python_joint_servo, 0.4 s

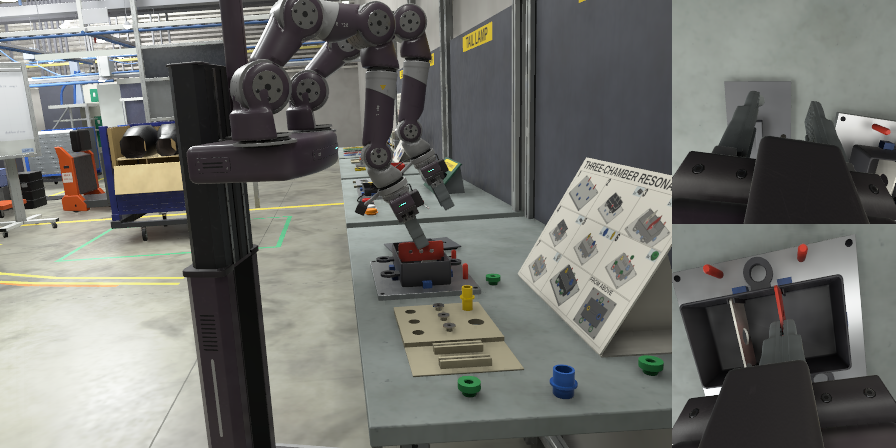R joints -35 34 50 104 19 -31 4, 357 -26 96, 40 8 -91, 22 -98 1, 2. L joints 13 43 22 124 -1 -33 0, 409 265 132, 41 8 -91, 20 -98 0, 50. Torso joints 883. Base. Camera 443 -1249 410, -22 95 -21, 98 21 -7
right.servo_j([-0.611, 0.586, 0.869, 1.809, 0.326, -0.539, 0.075])
right.gripper.move(0.002)
left.servo_j([0.219, 0.752, 0.378, 2.160, -0.017, -0.584, 0.003])
left.gripper.move(0.050)
torso.move(0.883)
base.move(0.000, 0.000, 0.000)

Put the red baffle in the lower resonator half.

right.servo_j([-0.609, 0.658, 0.886, 1.747, 0.311, -0.564, 0.091])
right.gripper.move(0.000)
